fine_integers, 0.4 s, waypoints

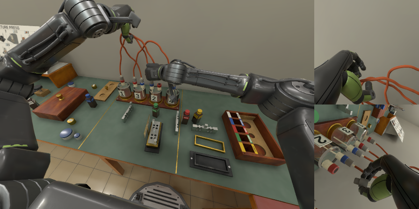R 603 134 235, 95 4 -31, -11 97 -21, 17, tips 15 28 124, 23 59 125, 6 61 125, -10 42 56, -22 41 51. L 582 228 412, 69 -1 -72, -72 -1 -69, 17, tips 17 -25 107, 17 -70 108, 7 -43 74, -10 -40 66, -21 -39 59. Base. Head 13 45. Camera 102 20 510, 69 15 -71, 22 -98 0
60314,13374,23454,-2429,18772,-1236,1652,1530,2812,12440,2311,5858,12535,595,6070,12541,-1022,4203,5630,-2183,4134,5113,58236,22759,41203,-17802,17721,-7220,1691,1706,-2452,10678,1689,-6962,10768,657,-4323,7371,-981,-4030,6604,-2128,-3922,5921,0,0,0,2188,7851

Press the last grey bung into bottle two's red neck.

61454,12654,20844,-836,19618,978,166,1797,5389,11490,2144,4521,12037,512,4750,11956,-1011,4352,5560,-2134,4111,5120,53318,23188,45940,-18885,18816,-5828,1695,1670,-2457,10742,1672,-6958,10769,658,-4320,7356,-984,-4028,6599,-2107,-3921,5936,0,-7,-1,2161,7854
